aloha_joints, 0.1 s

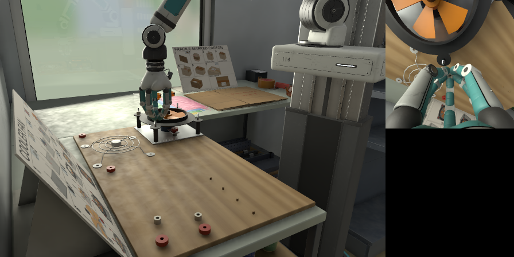R joints 40 43 103 1 34 -99, 470 -336 944, 0 1 -100, 52 85 1, 11, tips 0 -12 147, 12 -4 146, 9 12 147, -8 11 147, -12 -4 146. Torso joints 809. Base. Camera 1072 445 1243, -66 -67 -33, -71 70 1
[0.690, 0.750, 1.792, 0.010, 0.602, -1.721, 0.07, 0.000, -0.012, 0.147, 0.012, -0.004, 0.146, 0.009, 0.012, 0.147, -0.008, 0.011, 0.147, -0.012, -0.004, 0.146, 0.809, 0.000, 0.000, 0.000]

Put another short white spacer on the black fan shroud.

[0.725, 0.754, 1.771, 0.001, 0.619, -1.749, 0.00, 0.000, -0.003, 0.142, 0.002, -0.001, 0.140, 0.001, 0.001, 0.140, 0.000, 0.000, 0.140, 0.000, 0.000, 0.140, 0.809, 0.000, 0.000, 0.000]
